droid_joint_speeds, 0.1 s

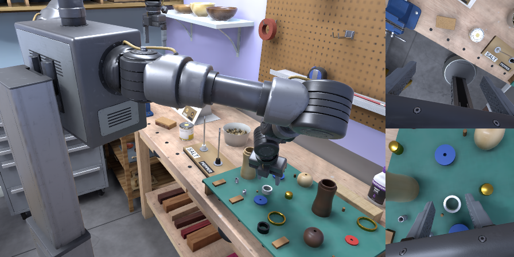R joints 86 69 -123 118 -33 -30 -66, 456 -407 117, 42 8 -91, 18 -98 0, 53. L joints 135 26 -130 89 -74 40 144, 555 290 468, 0 0 -100, 0 -100 0, 110. Torso joints 925. Base. Camera -319 -783 725, 65 61 -45, 69 -72 1

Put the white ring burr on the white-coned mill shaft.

[-0.24, -0.11, -0.01, -0.18, 0.28, -0.02, -0.15, 0.52, 0.00, 0.00, 0.00, -0.01, 0.00, 0.00, -0.01, 0.00, 0.000, 0.000, 0.000, 0.00]
